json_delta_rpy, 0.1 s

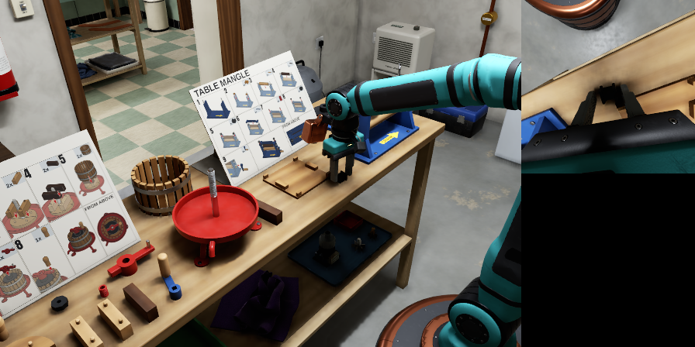R 529 -23 26, 0 0 -100, 19 98 0, 44. Base. Camera -119 894 765, 61 -57 -55, -70 -71 -4

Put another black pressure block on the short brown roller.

{"arm": {"position": {"x": 0.7, "y": -0.1, "z": -0.2}, "rotation": {"roll": 0.4, "pitch": 0.5, "yaw": 0.0}, "grip": 0.04}}
